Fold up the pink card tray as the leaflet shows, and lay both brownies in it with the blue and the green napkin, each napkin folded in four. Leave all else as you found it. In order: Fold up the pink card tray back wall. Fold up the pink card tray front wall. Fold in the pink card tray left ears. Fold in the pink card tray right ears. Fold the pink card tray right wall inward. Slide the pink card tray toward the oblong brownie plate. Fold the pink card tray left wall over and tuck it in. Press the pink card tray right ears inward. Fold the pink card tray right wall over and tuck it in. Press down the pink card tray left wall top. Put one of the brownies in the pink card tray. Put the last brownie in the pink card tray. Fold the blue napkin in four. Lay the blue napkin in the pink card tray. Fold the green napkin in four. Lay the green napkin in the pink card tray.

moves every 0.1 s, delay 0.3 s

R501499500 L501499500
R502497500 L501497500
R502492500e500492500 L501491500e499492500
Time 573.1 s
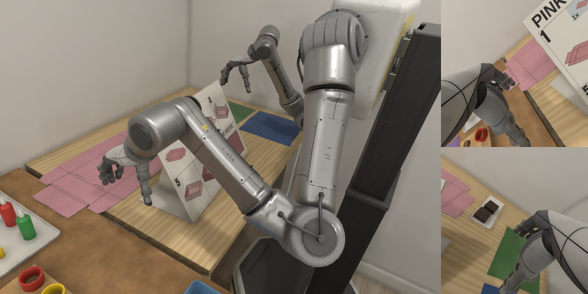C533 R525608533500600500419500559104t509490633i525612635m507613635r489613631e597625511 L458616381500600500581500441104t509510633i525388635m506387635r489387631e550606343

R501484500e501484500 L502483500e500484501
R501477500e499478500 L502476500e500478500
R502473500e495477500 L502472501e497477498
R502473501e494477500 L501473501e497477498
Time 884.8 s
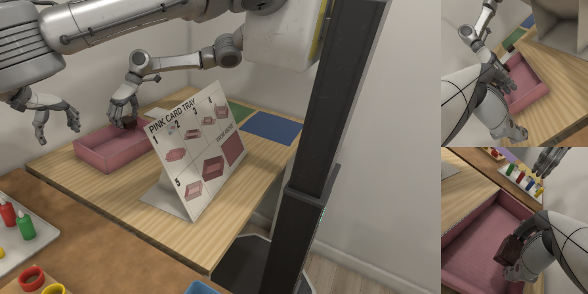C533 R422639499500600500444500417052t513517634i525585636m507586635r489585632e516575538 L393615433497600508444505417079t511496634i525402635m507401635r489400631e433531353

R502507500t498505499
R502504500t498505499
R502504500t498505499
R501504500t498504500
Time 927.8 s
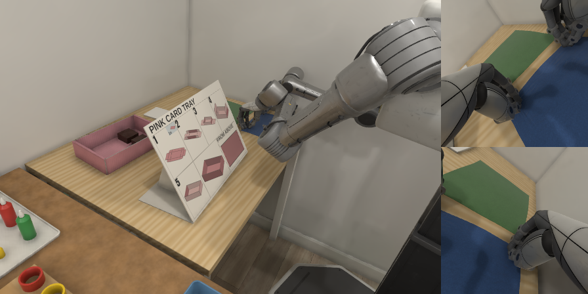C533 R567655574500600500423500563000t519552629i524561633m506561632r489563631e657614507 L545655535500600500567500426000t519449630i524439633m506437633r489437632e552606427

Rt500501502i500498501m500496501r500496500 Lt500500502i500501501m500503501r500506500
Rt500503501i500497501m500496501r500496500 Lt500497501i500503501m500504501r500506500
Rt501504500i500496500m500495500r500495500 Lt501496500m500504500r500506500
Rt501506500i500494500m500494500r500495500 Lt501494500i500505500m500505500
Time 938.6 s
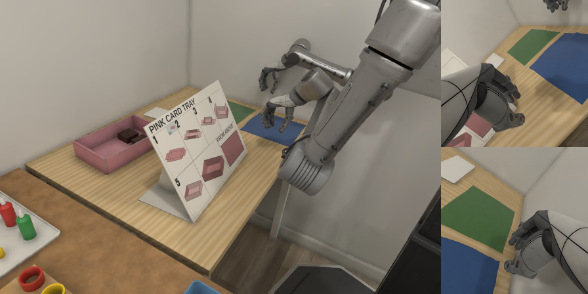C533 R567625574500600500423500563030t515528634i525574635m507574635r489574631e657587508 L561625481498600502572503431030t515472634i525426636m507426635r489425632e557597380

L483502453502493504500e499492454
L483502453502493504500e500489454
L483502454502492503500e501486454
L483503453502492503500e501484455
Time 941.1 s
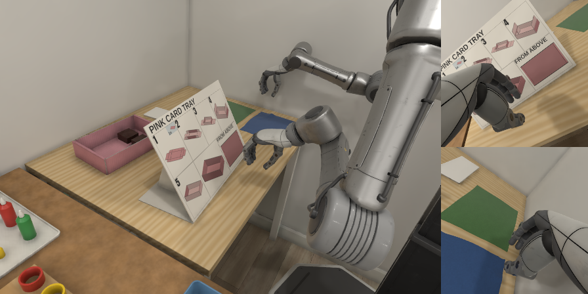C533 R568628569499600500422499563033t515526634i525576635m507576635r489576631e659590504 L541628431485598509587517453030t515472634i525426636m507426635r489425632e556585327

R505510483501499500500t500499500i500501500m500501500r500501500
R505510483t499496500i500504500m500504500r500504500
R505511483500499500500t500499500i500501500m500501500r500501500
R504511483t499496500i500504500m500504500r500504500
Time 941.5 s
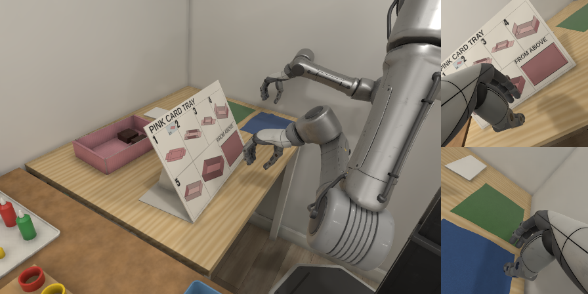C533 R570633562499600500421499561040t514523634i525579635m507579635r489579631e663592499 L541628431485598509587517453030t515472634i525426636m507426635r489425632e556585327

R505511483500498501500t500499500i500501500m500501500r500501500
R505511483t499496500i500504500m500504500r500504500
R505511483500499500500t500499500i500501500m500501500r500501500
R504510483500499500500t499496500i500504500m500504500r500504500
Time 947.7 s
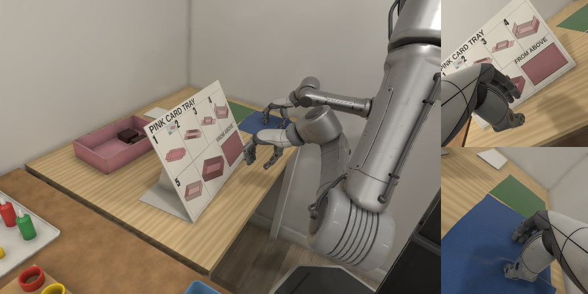C533 R574654543498600502418497558056t513519634i525591636m507592635r489596632e671598484 L541628431485598509587517453030t515472634i525426636m507426635r489425632e556585328

Rt499492499i500501500
Rt500497500
Rt500501501i500497501m500499501
Rt501513502i499493500m500497500r500496500
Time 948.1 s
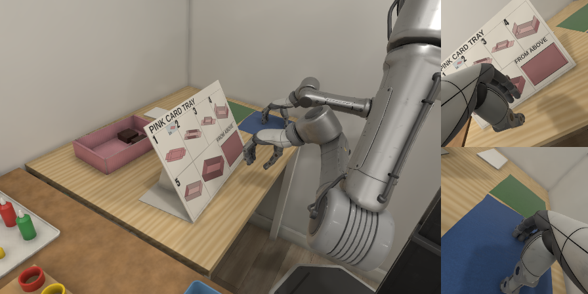C533 R574655543498600502418497558085t510496632i525598635m507598635r489598632e671599484 L541628431485598509587517453030t515472634i525426636m507426635r489425632e556585328

Rt501525502i499487500m500494500r500493500
Rt502537499i499483499m500491499
Rt502534497i499486499m500491499r500494500
Rt499493499i501512500m500505500r500505500
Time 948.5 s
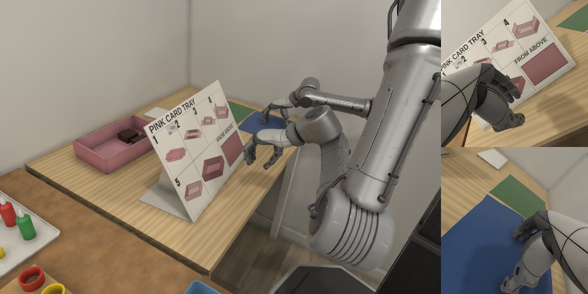C533 R574654543498600502418497558080t510498633i525593635m507596635r489596632e671599484 L541628431485598509587517453030t515472634i525426636m507426635r489425632e556585328

Rt496477500m500508501
Rt495471500
Rt497479498
Rt498486498
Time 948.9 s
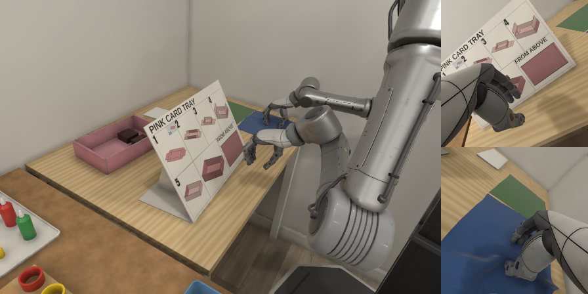C533 R574654543498600502418497558043t515527633i524582635m507589634r489591632e671599484 L541628431485598509587517453030t515472634i525426636m507426635r489425632e556585328

R501499500500500500500t499493499
Rt500499500
R500498500t501506501
Rt501510501
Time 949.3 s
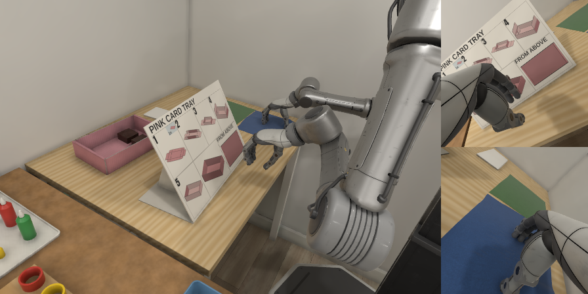C533 R574655543498600502418497558084t510496632i525596635m507596635r489597632e671599484 L541628431485598509587517453030t515472634i525426636m507426635r489425632e556585328

Rt501508501
R501498499t501505501
R501496499
R499495501t500501500i500501500m500501500
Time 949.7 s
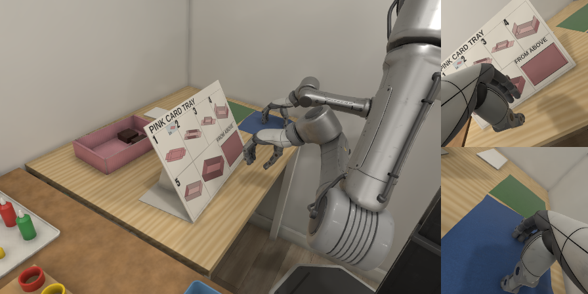C533 R574654543498600502418498558077t511503633i525596635m507596635r489597632e671599484 L541628431485598509587517453030t515472634i525426636m507426635r489425632e556585328

R496497503
R494499505500499500500t500498500i500501500m500502500r500502500
R493499505i500501500m500501500
R493499506499499500500i500502500m500501500
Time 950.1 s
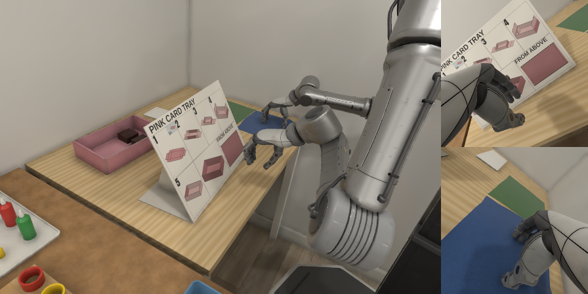C533 R574653543498600502418497558075t511506634i525597635m507597635r489597632e671598484 L541628431485598509587517453030t515472634i525426636m507426635r489425632e556585328

R493499505t500499500m500501500
R495499504
hold
hold
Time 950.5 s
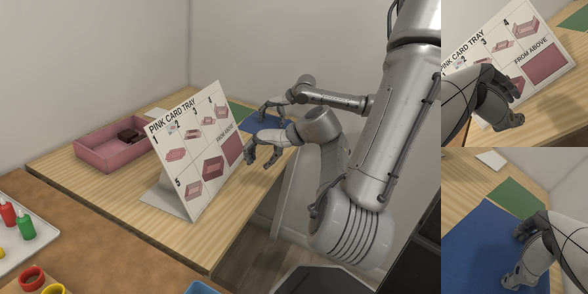C533 R571653546498600501418498557078t511504634i525598635m507598635r488599632e668598487 L541628431485598509587517453030t515472634i525426636m507426635r489425632e556585328

hold
R501499500
hold
R500501500500499499500
R500503500
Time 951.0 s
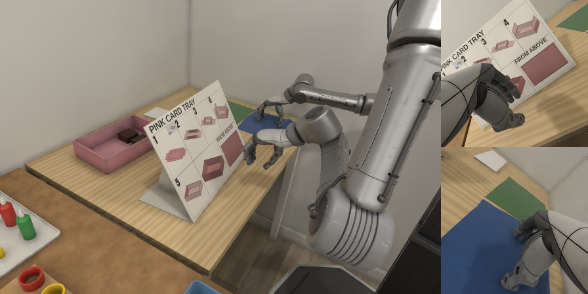C533 R569653546498600501418498557079t511503634i525599635m507599635r488599632e666597488 L541628431485598509587517453030t515472634i525426636m507426635r489425632e556585327

R501503500
R501503500
R501503500500500499500
R501503500
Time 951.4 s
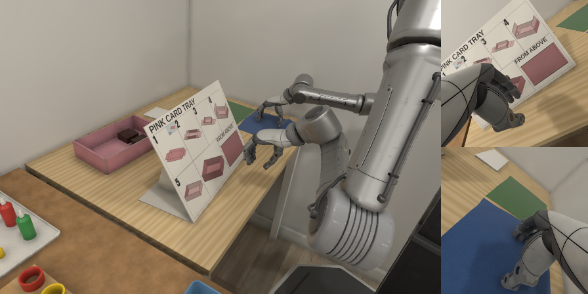C533 R569654547499600501417499556079t511503634i525599635m507599635r488599632e666597489 L541628431485598509587517453030t515472634i525426636m507426635r489425632e556585327

hold
R501503499
hold
hold
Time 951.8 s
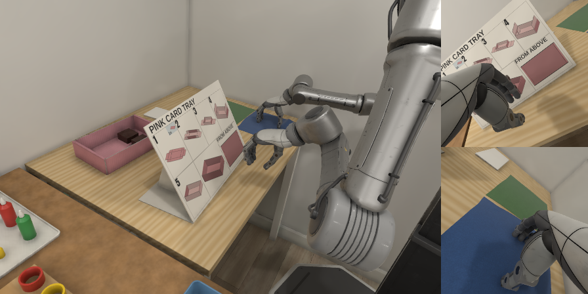C533 R569655547500600501417499556079t511503634i525599635m507598635r488599632e665597489 L541628430485598509587517453030t515472634i525426636m507426635r489425632e556585327

Rt501504500i500496500m500497501r500498500
Rt501507500i500493500m500493501r500494500
Rt502510500i500490500m500490500r500491500
Rt502512500i500494500m500488500r500490500
Rt501505500i500494500m500495500r500496500
R502504500t501505500m500496500r500496500
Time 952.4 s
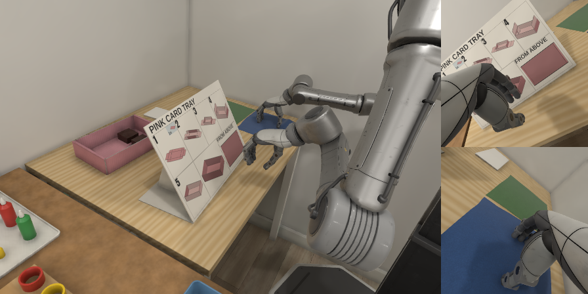C533 R569654547500600501417499556075t511505634i525595635m507597635r488596632e665597489 L541628431485598509587517453030t515472634i525426636m507426635r489425632e556585328

Rt501504500i500495500
hold
Rt500505500r500497500
Rt501518499i499490500m500496500r500496500
Rt502530495i499483498m500492499
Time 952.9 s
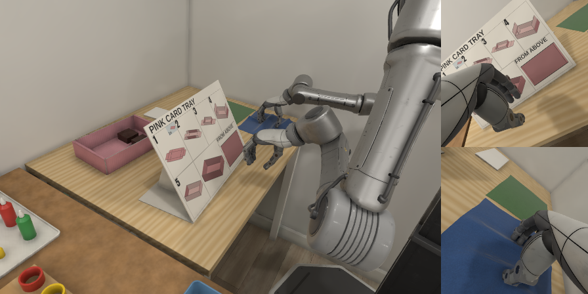C533 R569654547500600501417499556059t512512634i525589635m507586635r489586632e665597489 L541628431485598509587517453030t515472634i525426636m507426635r489425632e556585328

Rt502529494i499483498m500491499r500496499
Rt500514497i499488498m500491499r500494499
Rt498499501i500496500m500494500r500491500
Rt497493503m500496501r500491500
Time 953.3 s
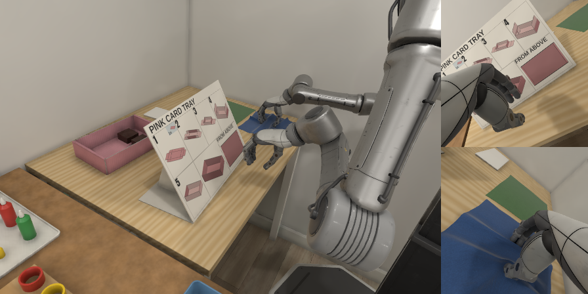C533 R569654547500600501417499556036t515529633i525580635m507581635r489582632e665597489 L541628431485598509587517453030t515472634i525426636m507426635r489425632e556585328

Rt498492502i500501501r500493500
Rt498494502i500501501m500499501r500495500
Rt498494502i500502501
Rt498494502r500498500
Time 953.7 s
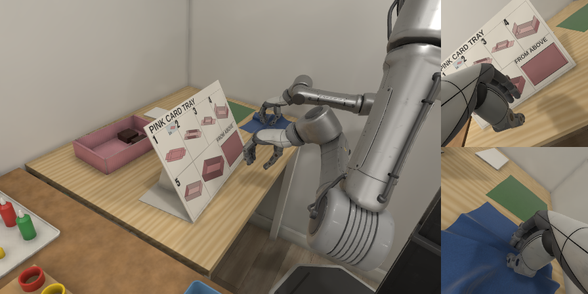C533 R569655547500600501417499556015t517540630i524569633m506573633r489575631e665597489 L541628431485598509587517453030t515472634i525426636m507426635r489425632e556585328

R502503499i501502501
Ri501502501m500500501
R502502499t498490502i501506501m500505501r500506501
Rt499493502i500504501m500503501r500506500
Rt498490502i500507501m500507501r500510500
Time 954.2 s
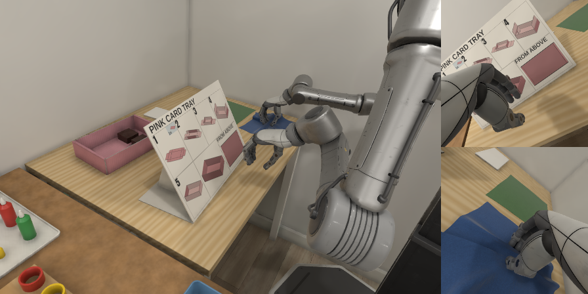C533 R569655547500600501417499556020t516535632i524570634m506571634r489568631e665597489 L541628431485598509587517453030t515472634i525426636m507426635r489425632e556585328

Rt498487501i500509500m500509500r500510500
Rt497481500i500514500m500514500r500512500
Rt496478499i500516499m500516499r500511500
Rt496476499i500513500m500517499r500511500
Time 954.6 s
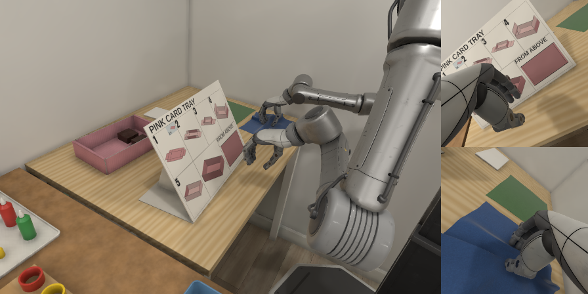C533 R569654547500600501417500556030t515530634i525576635m506576635r489577632e665597489 L541628431485598509587517453030t515472634i525426636m507426635r489425632e556585328

Rt496476498i500513500m500518499r500511500
Rt497479497i500515500m500518499r500511500
Rt499492500i500517499m500516499r500510500
Rt500503502i500513499m500503501r500507500
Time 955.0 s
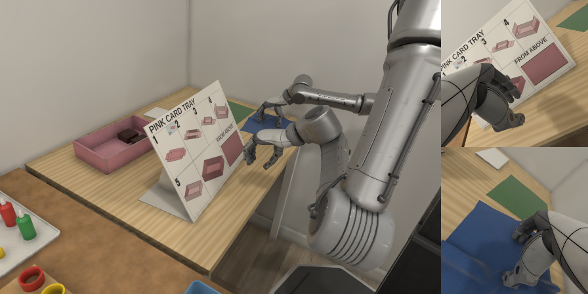C533 R569655547500600501417500556073t511505633i525592635m506595634r489591632e665597489 L541628431485598509587517453030t515472634i525426636m507426635r489425632e556585328

Rt501507502i500507499m500496502
Rt501506501i500501500m500493502
R502501499499500500500t500511501i500491502r500498500
Rt501521502i500483503m500491501r500497500
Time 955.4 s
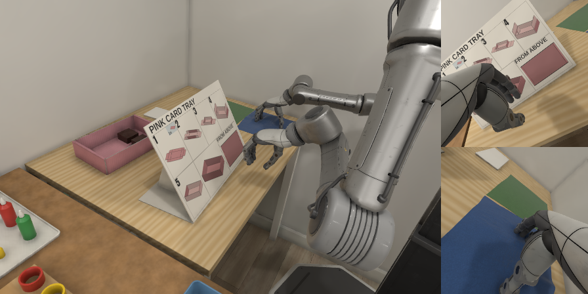C533 R569655547500600501417499556102t509493633i525610634m507611633r488603632e665597489 L541628431485598509587517453030t515472634i525426636m507426635r489425632e556585328

Rt501525500i500481502m500490500r500497500
Rt500517500i500490500m500493500r500497500
Rt500508499i500496499m500496500r500495500
Rt499502499i500496499m500494500r500492500
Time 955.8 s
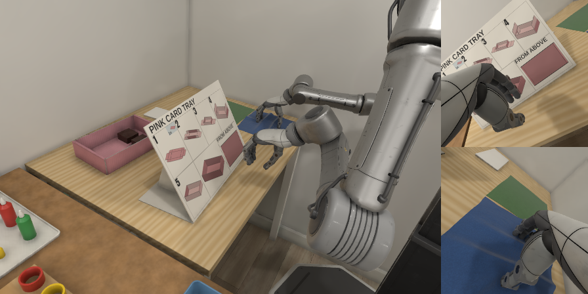C533 R569654547500600501417499556078t511506635i525599637m506603635r489601632e666597489 L541628431485598509587517453030t515472634i525426636m507426635r489425632e556585328

R501503500t499501499m500494500r500490500
R501499500t499500500r500494500 L505500510500501500500t500502500i500498500m500498500r500499500
R502492500t499496500i500501500m500499500r500500499 L511500527499503499500
R502485500t498491500i500505500m500503500r500506500 L516500540498504498500t500503500i500498500m500498500r500498500e500520541
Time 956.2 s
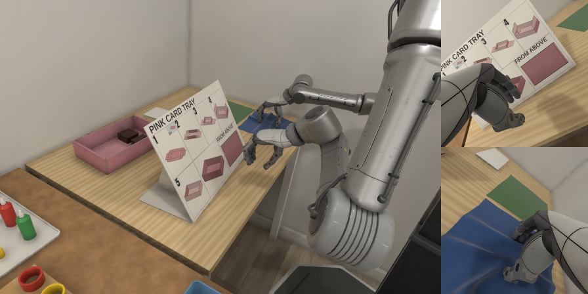C533 R569654547500600500417500556061t513516634i525592636m506595635r489594632e665597489 L541628431485598509587517453030t515472634i525426636m507426635r489425632e556585328

R501481500t498490500i500506500r500506500 L519500544498505497500i500498500m500498500r500498500e499519546
R503485504t499496500i500501500m500500501r500501500 L519501544499505498500t500502500i500498500m500498500r500497500e501517546
R506491511t500499500i501500500m500499500r500500499 L518501543499505498500t500502500i500497500m500498500r500497500e502514545
R509496516i500501500m500499500r500498500 L518500543499505497500t500502500m500498500e502512546
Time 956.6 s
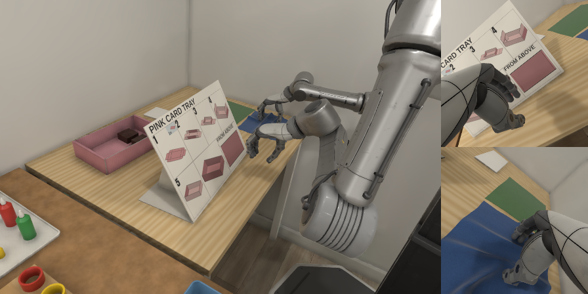C533 R569651547500600500417500556068t512510634i525594636m506595635r489594632e666597489 L545628443487599507585515449034t514475634i525424636m507424635r489424632e557590337

R510498518500501501500t500506500i500497500m500499500 L517500543499505497500t500503500i500497500m500497500r500498500e503509545
R510498519t500501500i500499500m500499500r500498500 L517501543499505498500r500498500e503507545
R510498519t500501500 L517501543499505498500t499503500i500497500m500497500r500497500e503504545
R510498518t500509500i500495500m500496500r500498500 L517500543499505498500e504503545
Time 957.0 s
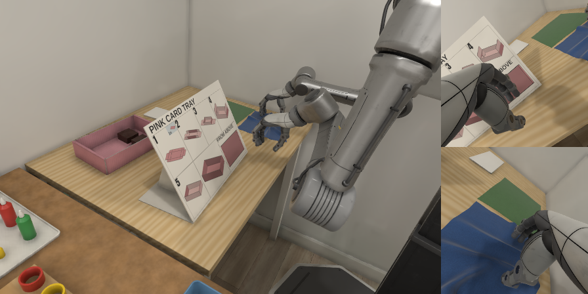C533 R572647552500600500417500556071t512508634i525595636m506594635r489594631e668596492 L553629461491599506582511443039t514477634i525421636m507421635r489421632e558596357

R510498518501501500500t500501500i500499500m500499500 L517500543499505497500t499503500i500497500m500497500r500497500e505501544
R510498517t500501500i500497500m500496500r500497500 L513504543499504497500e504498543
R510497518t500505500i500497500 L504511544t500503500i500498500m500498500r500497500e501495541
R507499514t501512499i499493500m500496500 L497516545500501499500
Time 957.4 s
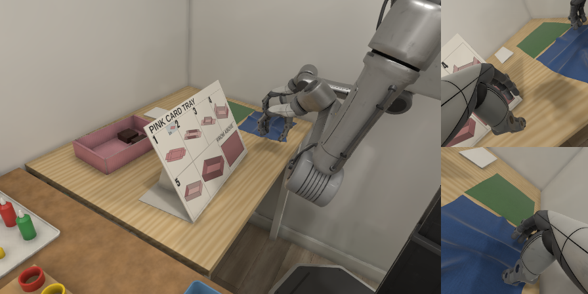C533 R576647560499600500418499557061t513514634i525591636m506591635r489592631e670594497 L560630480494600504577507437046t514480634i525418636m507418635r488418632e560599376

R503502506t500499500i500500499m500499500 L494517545500502499500t500503500i500498500m500498500r500498500
R501504500i500501500 L494517545i500498500m500498500r500498500
R500504498t499493500m500501500 L494517545501501499500t500502500i500497500m500497500r500498500
R500504498 L494517545500501499500t500502500r500498500
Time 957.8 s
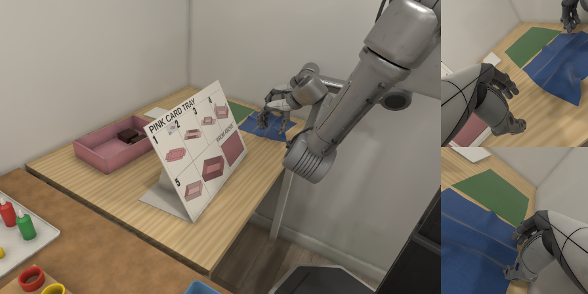C533 R579647567499600501418499557050t514521634i524586636m506588635r489590631e671592501 L562635499497600502575504435051t513483634i525416636m507416636r488414632e561597394

R500504498 L495517545500501499500t500502500i500498500m500498500r500498500e495479546
R500504499 L496517535t500502500e487478539
R500505499 L496516516e484484522
R500504498 L497514502e490493508
